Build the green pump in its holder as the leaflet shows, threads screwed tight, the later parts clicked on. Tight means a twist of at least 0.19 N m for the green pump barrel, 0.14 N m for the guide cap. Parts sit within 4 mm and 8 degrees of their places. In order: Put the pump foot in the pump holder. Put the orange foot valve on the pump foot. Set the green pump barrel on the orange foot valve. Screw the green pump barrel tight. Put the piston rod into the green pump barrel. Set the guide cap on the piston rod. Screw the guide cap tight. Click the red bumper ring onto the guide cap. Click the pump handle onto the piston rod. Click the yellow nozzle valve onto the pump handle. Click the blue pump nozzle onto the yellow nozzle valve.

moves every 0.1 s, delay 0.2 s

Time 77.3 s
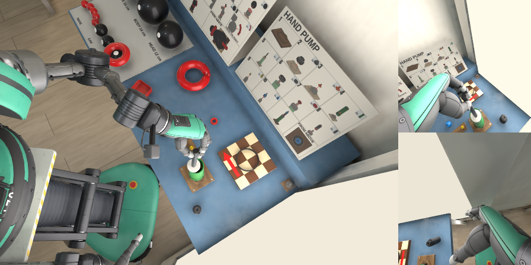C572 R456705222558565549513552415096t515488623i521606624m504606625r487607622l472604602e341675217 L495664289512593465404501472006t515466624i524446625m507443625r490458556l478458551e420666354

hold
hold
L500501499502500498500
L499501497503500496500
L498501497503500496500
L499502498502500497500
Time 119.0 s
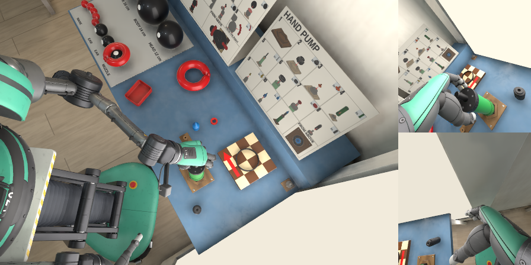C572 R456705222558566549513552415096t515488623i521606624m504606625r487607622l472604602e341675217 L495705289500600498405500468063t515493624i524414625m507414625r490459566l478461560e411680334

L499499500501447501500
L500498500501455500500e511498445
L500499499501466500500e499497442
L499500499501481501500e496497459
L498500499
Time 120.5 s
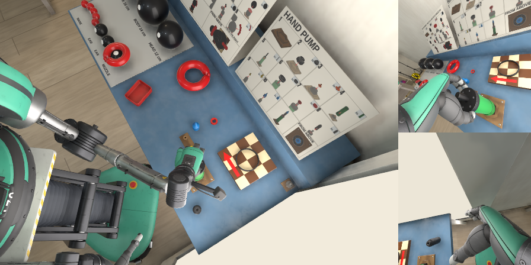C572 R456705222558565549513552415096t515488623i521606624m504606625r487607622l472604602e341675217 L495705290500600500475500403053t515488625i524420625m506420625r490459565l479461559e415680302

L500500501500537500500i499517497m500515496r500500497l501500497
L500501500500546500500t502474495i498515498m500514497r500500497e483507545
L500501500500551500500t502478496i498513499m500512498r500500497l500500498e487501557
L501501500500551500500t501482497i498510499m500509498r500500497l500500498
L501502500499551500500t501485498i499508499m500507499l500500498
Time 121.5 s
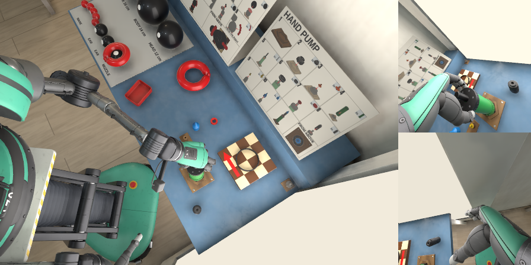C572 R456704222558565549513552415096t515488623i521606624m504606625r487607622l472604602e341675217 L495705288500600501403500525052t515488624i523420625m506421625r490459557l479460552e408675347

L500502501499551500500r500499499l500499499
L499502500499551501500r500499499e524481511
L500502500499551501500
L500502500499551501500
L500501501499547501500
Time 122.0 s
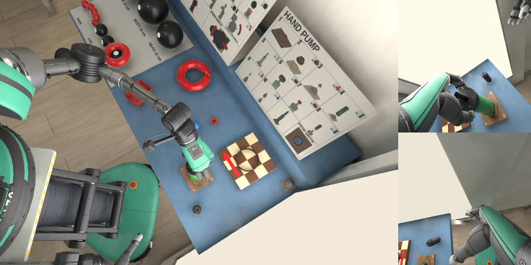C572 R456705222558565549513552415096t515488623i521606624m504606625r487607622l472604602e341675217 L495705288501600501460500592052t514488624i524420625m506421625r490457556l478458551e419664357

L500501500499541501500
L500501500500533501500
L499501500500527501500t500480497i500510499m500509498
L499501500500522501500t498479497i500511499
L500501500500517501500
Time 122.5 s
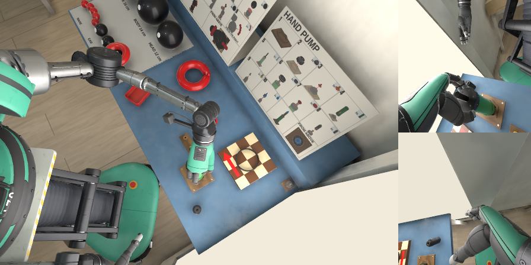C572 R456705222558565549513552415096t515488623i521606624m504606625r487607622l472604602e341675217 L495705289501600500526500597052t517488624i523420625m506421625r490457556l478458551e432661350

L499501500500510501500t496479497m500509499
hold
hold
L500501500501505500500t495480497m501508498
L500501500501509500500
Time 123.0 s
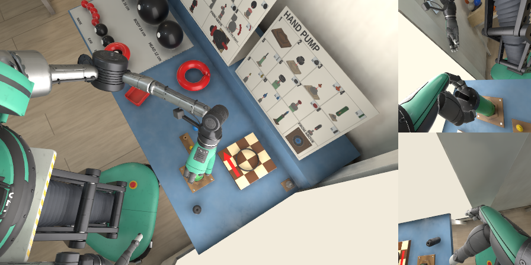C572 R456705222558565549513552415096t515488623i521606624m504606625r487607622l472604602e341675217 L495705289500600499540501592052t518488624i524420625m506421625r490457556l478458551e435659347

L500501500500511500500t494481497i500510499
L500501501500510500500t494482497m501506499
L499501501t493483497
hold
Lt492484498i500509499m501504500
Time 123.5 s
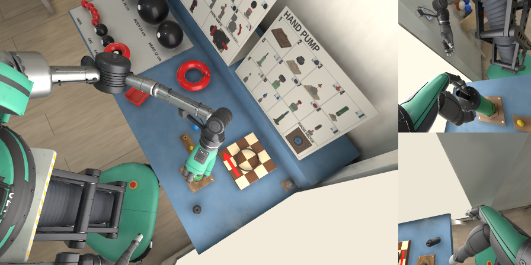C572 R457705222558565549513552415096t515488623i521606624m504606625r487607622l472604602e341675217 L495706289501600500552500586051t518487624i523420625m506423625r490457556l478458551e438658345

Lt492485498
L500501501500502500500t494489499i500507500m501503500
Lt499496500i500502500m500501500
L500501500501502500500t501501500i500499500m500500499
L499500500t501501500m500499500
L499500500500498500500t501502500i500498500m500498500
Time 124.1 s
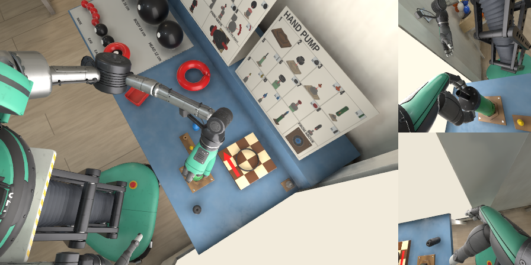C572 R456705222558565549513552415096t515488623i521606624m504606625r487607622l472604602e341675217 L495706289501600499553500585053t517488624i523418625m506422625r490457556l478458551e438658345

L500500500500487500500t500502500i500498500m500497500
L500500500500474500500t500505500i500495500m500493500r500501502l500501501
L500500501500461500500t499504500i500496500r500503503
L500500501500451500500t498502500r500502506l501502505
L500500500500446500500m500498500r500501504l501501504
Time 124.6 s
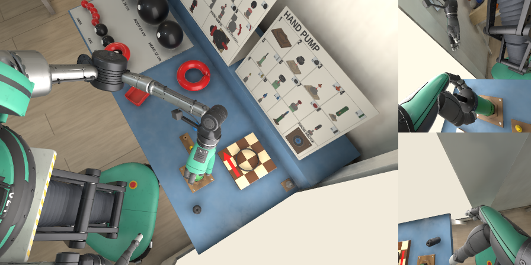C572 R457705222558565549513552416096t515488623i521606624m504606625r487607622l472604602e341675217 L495706289500600500523500597063t517493624i523414625m506415625r490459557l478459552e431661350

L500499500500446499500
L500499499500446499500r500499504l501501503e467510512
L500500499500447499500r500500504
L500500499499455499500r500499503l500501502
L501499500500466499500r500500502l500500502
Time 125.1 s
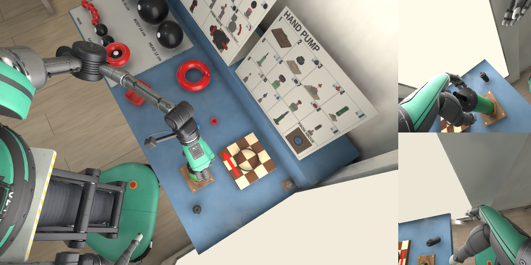C572 R456704222558565549513552415096t515488623i521606624m504606625r487607622l472604602e341675217 L495706289499600501434499575065t515494624i523413625m506413625r490460564l479461557e415666358

L500499500500480499500
hold
hold
hold
L500489500
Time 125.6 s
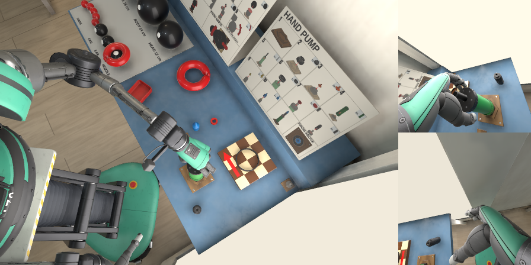C572 R456704222558565549513552415096t515488623i521606624m504606625r487607622l472604602e341675217 L495705289501600500414501550065t515493624i523413625m506413625r490460566l479461559e411669356

L500477500
L501468500
L500466499
L500470499
L500478500
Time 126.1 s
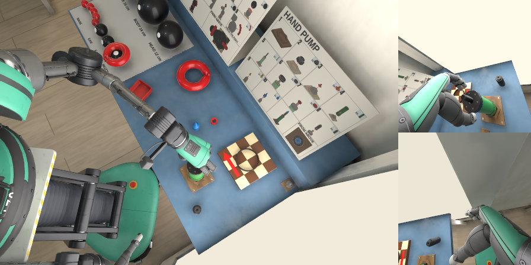C572 R456704222558565549513552415096t515488623i521606624m504606625r487607622l472604602e341675217 L495696289501600500414501551065t515493624i523413625m506413625r490460566l479461559e413668356

L500488500
hold
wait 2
L500500500i500499500m500501500
Lt499504501i498494501m499511498
Lt499511500i495488500m499532481
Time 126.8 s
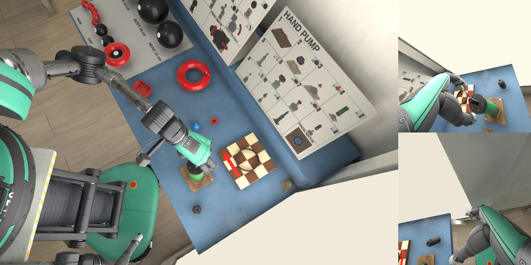C572 R456705222558565549513552415096t515488623i521606624m504606625r487607622l472604602e341675217 L495688289501600500414500551065t515493624i523413625m506413625r490460566l479461559e416666356

Lt500516499i494488499m500538463
Lt500514498i494489498m501528459
Li496493498m501511474
Lt500503499
Lm500501494
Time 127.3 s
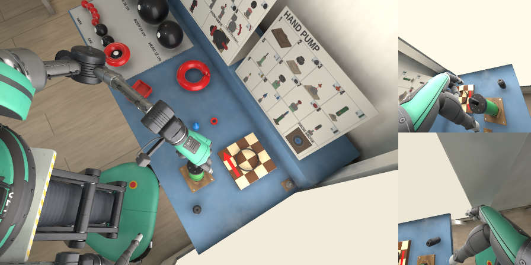C572 R456704222558565549513552415096t515488623i521606624m504606625r487607622l472604602e341675217 L495688289501600500414500551070t515511623i516396624m506455584r490460566l479461559e416666356

Lm500500495
L501503505500498501500t500491502i500510502
L505512518499494501500t500486501i500516501
L509521532497490502500t500485499i500516496
L512528542496487502500t500489495i500512490
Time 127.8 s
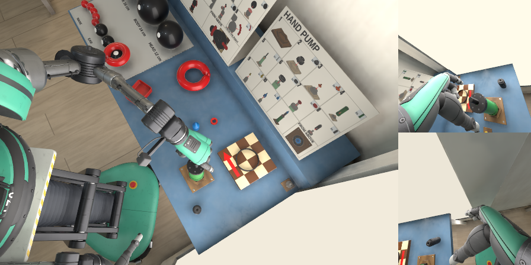C572 R456705222558565549513552416096t515488623i521606624m504606625r487607622l472604602e341675217 L495690291500600500412500548058t515504625i515405625m506456574r490460566l479461559e415666357

L513531546496485501500t500490489i501511484
L513533548496484501500t501489485i501510488e479502506
L513533547495484501500t501490487i500503493
L513535546495484501500t500495493i500503498
L514536545496484500500t500497497
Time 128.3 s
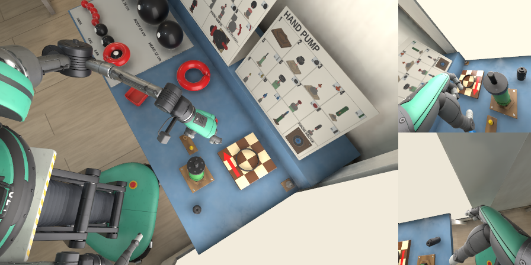C572 R456704222558565549513552415096t515488623i521606624m504606625r487607622l472604602e341675217 L502706314498600491403500524029t516484609i516424608m506457574r490460566l479461559e404666362

L513537544496484500500t500498499
L513538542496484500500
L513540540496483500500
L512543536496483499500
L512546531496484499500
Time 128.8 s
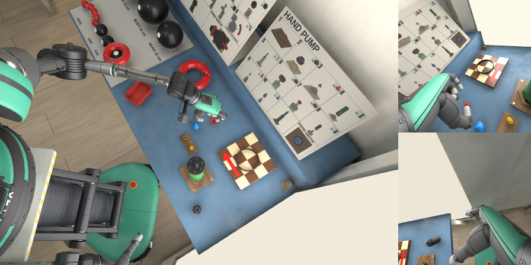C572 R456704222558565549513552415096t515488623i521606624m504606625r487607622l472604602e341675217 L508723335500599483400500498025t516481606i516425608m506457574r490460566l479461559e401668361

L509544522496486499500
L506535511497489499500
L504523503499493499500
L503512499500497499500
L501505498
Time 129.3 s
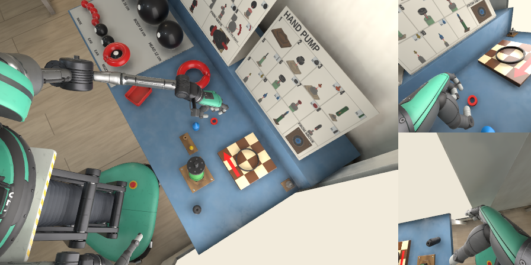C572 R457705222558566549513552415096t515488623i521606624m504606625r487607622l472604602e341675217 L513745347506597476404500473025t516481606i516425608m506457574r490460566l479461559e406674351

hold
hold
hold
hold
L501507498
L502514496501500499500
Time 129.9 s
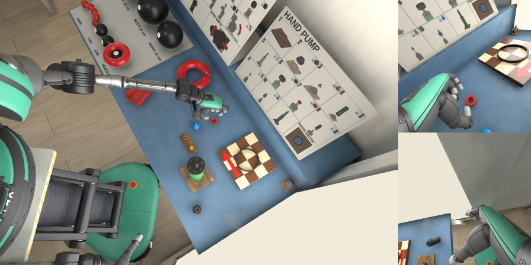C572 R456705222558565549513552415096t515488623i521606624m504606625r487607622l472604602e341675217 L513746347507597477404500473025t516481606i516425608m506457574r490460566l479461559e406674351

L503518495
L502517495
L501513496
L501509497
hold
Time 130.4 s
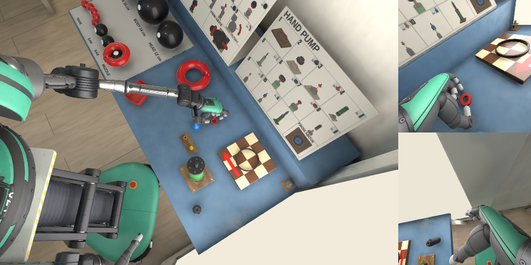C572 R457705222558565549513552415096t515488623i521606624m504606625r487607622l472604602e341675217 L514754345507597477404501473025t516481606i516425608m506457574r490460566l479461559e409675347

hold
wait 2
Lt500498500i500503500
L500500500500501500500t501496500i501505500
Li501505500
Li501505500
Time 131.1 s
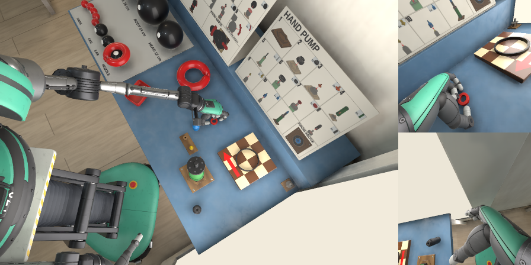C572 R456705222558565549513552415096t515488623i521606624m504606625r487607622l472604602e341675217 L514755344508597478404501473023t516480606i516427608m506457574r490460566l479461559e410675346

Li500505500
Lt500497500i500505500
Lt500497500i500505500
Lt500499500i500501500
Lt500499500i500502499r500500499
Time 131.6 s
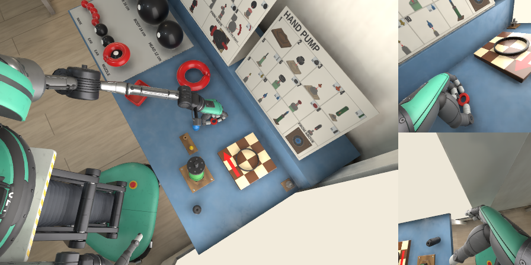C572 R456705222558565549513552415096t515488623i521606624m504606625r487607622l472604602e341675217 L514755344507597477404501473015t517476606i517434608m506457574r490460566l479461559e410675346

Lt500496499i501504498m500500497r500500497l500499498
L500499500t500495498i501506497l501500497
L500495500m500500497r500500497l501500497
L499489500t500494498i501508497m500500497r500500497l501499497
L498482497m500500497r500500497l500500498
L497477493500499500500m500500497r500500497l500500498
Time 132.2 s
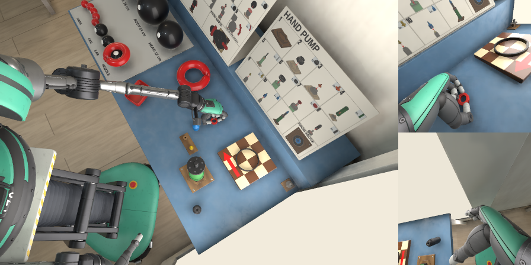C572 R457705222558565549513552415096t515488623i521606624m504606625r487607622l472604602e341675217 L514753344507597478404501474013t517474607i517434608m506457570r490460562l479461556e409675347

L495467488500498500500m500500497r500500497l500500498
L493459483500498500500
L492453480500498500500m500500497r500499498l500499498
L491452478
L490452476
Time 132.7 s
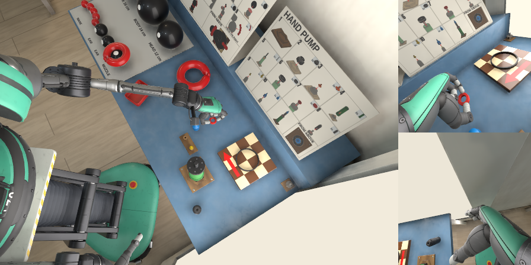C572 R456705222558565549513552415096t515488623i521606624m504606625r487607622l472604602e341675217 L512738338508597478404502471013t517474607i517434608m506456566r490460559l479460553e403676349

L490453474m500499498r499499499l500499499
L490454472
L490456470499502501500
L490458468499503501500m500499500r500499499
L489460465500504501500
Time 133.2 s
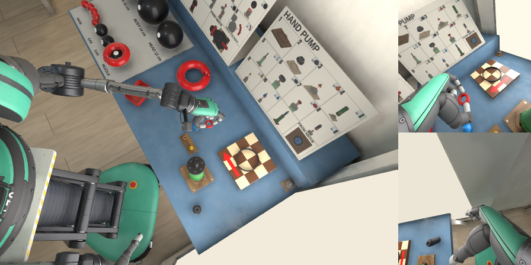C572 R456705222558565549513552415096t515488623i521606624m504606625r487607622l472604602e341675217 L506711324508597478404502471014t517474607i517434608m506455563r490458557l478459551e397677349

L488463461500505500500
L488466458500505500500
L488473454500505501500
L488480453500506501500
L489491456499506500500
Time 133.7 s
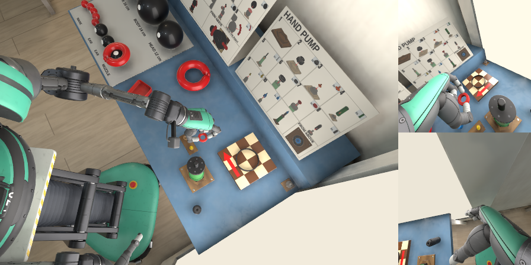C572 R456704222558565549513552415096t515488623i521606624m504606625r487607622l472604602e341675217 L501695306507597478403502477014t517474607i517434608m506455563r490458556l478459551e400678347

L491500464499506500500
L494505477
L497506490
L499505497
L500504500
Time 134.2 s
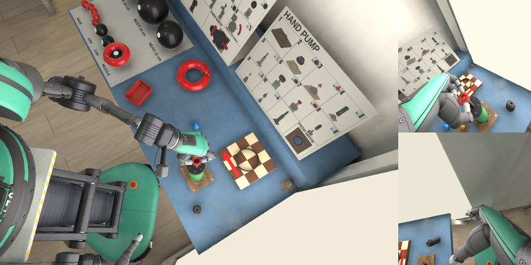C572 R456705222558565549513552415096t515488623i521606624m504606625r487607622l472604602e341675217 L496693288505597476401501485014t517474607i517434608m506455563r490458556l478459551e404680340

hold
hold
hold
L499501499500501501500
L499502499500501503500
L499503499
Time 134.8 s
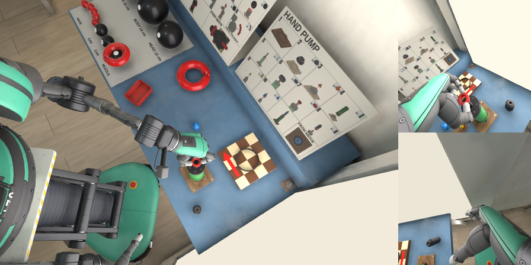C572 R456704222558565549513552415096t515488623i521606624m504606625r487607622l472604602e341675217 L496694288504597476401501486014t517474607i517434608m506455563r490458556l478459551e404680340

L499503499499500502500
L499505500
L500504500
L500504500
hold
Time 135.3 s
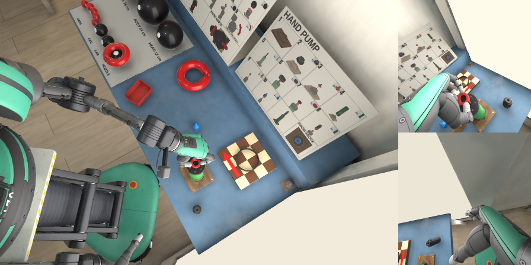C572 R456705222558565549513552415096t515488623i521606624m504606625r487607622l472604602e341675217 L495696288501597475401497486014t517474607i517434608m506455563r490458556l478459551e404680339

L500501500
hold
hold
L500506500e500499503
L500513500501500501500
L500517501
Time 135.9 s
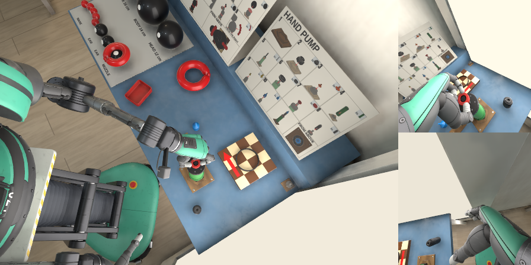C572 R456705222558565549513552415096t515488623i521606624m504606625r487607622l472604602e341675217 L496698288501597475401498486014t517474607i517434608m506455563r490458556l478459551e404680340

L500515501
L500512500
L499508500
L500506500
L500505500
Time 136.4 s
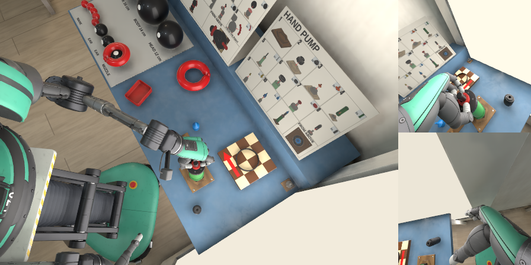C572 R456704222558565549513552415096t515488623i521606624m504606625r487607622l472604602e341675217 L496705288500597476401497486014t517474607i517434608m506455563r490458556l478459551e402680340

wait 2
L500502500
hold
Lt500496498i501506498
L499501500t500499499i500502499
L499500500500498501500t500501500i500499500
L500499500t500502500i500499500
L501497500t500503500i500498500
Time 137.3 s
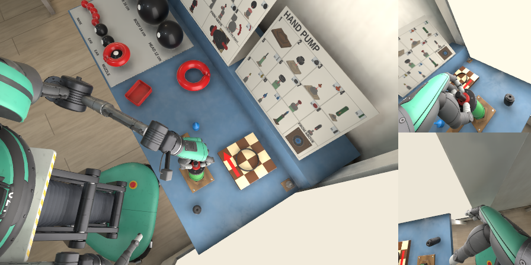C572 R456705222558565549513552415096t515488623i521606624m504606625r487607622l472604602e341675217 L495706288500597476401497486014t517474607i517434608m506455563r490458556l478459551e401681340

Lt500503500i500498500
Lt499505500i499494500m500501502r500501501l500501501
Lt499505500i499493500m500501505r500501504l501502503
Lt499503500m500500506l501502505
L500498500m500500506r500501507
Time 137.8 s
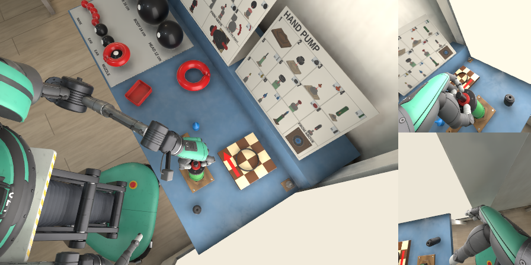C572 R456704222558565549513552415096t515488623i521606624m504606625r487607622l472604602e341675217 L496705288500597476401496484022t517480607i517429608m506455564r490458557l478459552e402681339

L500488501m500500505r500501505
L500475502m500501505r500501504l500500502
L500470502r500500502
L500473502l500500502
L500484501r500500501
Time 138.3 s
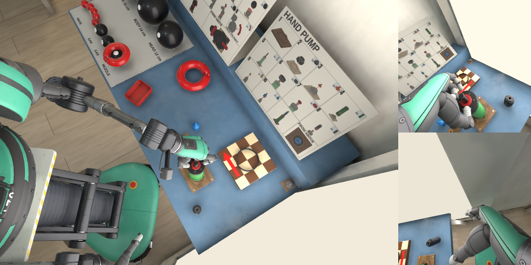C572 R456704222558565549513552415096t515488623i521606624m504606625r487607622l472604602e341675217 L496699289500597476401496484025t516481607i516425608m506456573r490460565l479461557e404680340

L500494501l500500502
L500499500
hold
hold
Lt501501503i500497504
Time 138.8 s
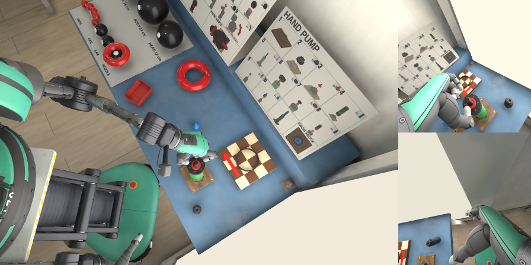C572 R456705222558565549513552415096t515488623i521606624m504606625r487607622l472604602e341675217 L496693289500597476401496484025t516481607i516425608m506456574r490460566l478461560e406680340

Lt502508511i498489513
Lt501518516i498478516
Lt497526512i499476510
Lt499522505i501487503
Lt499512500i501493499
Lt500504499
hold
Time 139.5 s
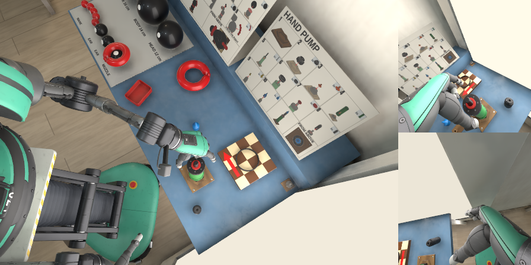C572 R456704222558565549513552415096t515488623i521606624m504606625r487607622l472604602e341675217 L496693289500597476401496484068t516510624i515397624m506456574r490460566l478461560e406680340

L499500499t499497501i500502501
L494498489499496499500t499492501i500508501
L488497475498490499500t500487501i500511501
L481500463497486498500t500487500i500512500
L476505457497483498500t500489500i500512500
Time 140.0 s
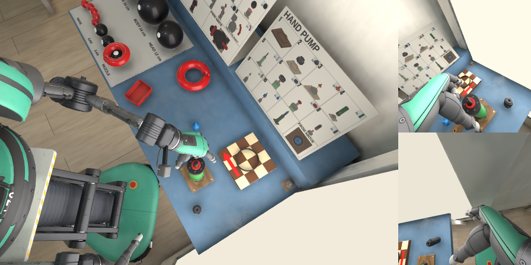C572 R457705222558566549513552415096t515488623i521606624m504606625r487607622l472604602e341675217 L494693286502597475402497481062t515506624i515401625m506456574r490460566l478461560e405681336

L476517458496483497500t500495500i500506500e482509472
L480528463496483497500t500495500i500504500e486504485
L489540472496484496500t500489500i500509501m500500498r500500498l501500499e489502493
L499547481495484496500t500499500i500503500m500500501r499500500l501500500e497500499
L508551488495485496500i500499500m500500501r500500501e499501497
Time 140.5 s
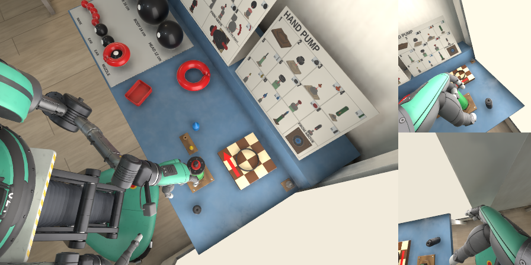C572 R456704222558565549513552416096t515488623i521606624m504606625r487607622l472604602e341675217 L484701266514595471412499453041t515492624i515414625m506456574r490460566l478461560e398685325

L514548493495487495500t500504500m500500501r500500501e504500496
L514538496496490495500e508499498
L512526499497493496500e509499499
L508514500498496498500
L504507500
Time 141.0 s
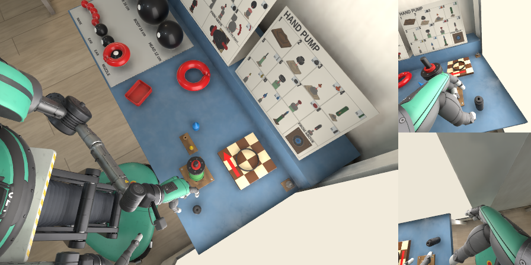C572 R456705222558565549512552415096t515488623i521606624m504606625r487607622l472604602e341675217 L489724261528591469424501435040t515491625i515415625m506456574r490460566l479461560e401684324

hold
L500501500
hold
hold
L502508497t500498500i500502500e508499502
L505516494t500495500i500505500e514497502
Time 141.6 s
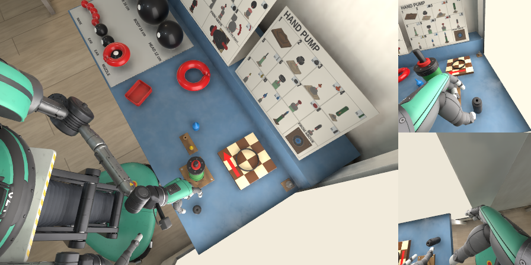C572 R456704222558565549513552415096t515488623i521606624m504606625r487607622l472604602e341675217 L491727261530590468426501433040t515491625i515415625m506456574r490460566l479461560e401685323

L507520493i500505500e513498498
L507519493499501500500t500496500i500505500
L506519493t500497500i500505500
L506518493t500497500i500505500
L505514494t500497500i500505500
